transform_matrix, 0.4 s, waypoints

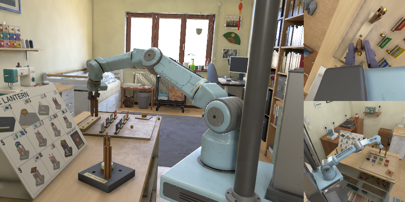R 830 -96 157, 44 -13 -89, -29 -96 -1, 21. Base. Camera -179 821 413, 54 -82 -19, -83 -56 4
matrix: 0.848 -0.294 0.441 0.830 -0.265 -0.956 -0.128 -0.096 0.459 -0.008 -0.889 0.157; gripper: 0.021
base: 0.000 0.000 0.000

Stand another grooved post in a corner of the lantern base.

matrix: 0.823 -0.384 0.418 0.699 -0.342 -0.923 -0.174 -0.008 0.453 0.000 -0.892 0.177; gripper: 0.000
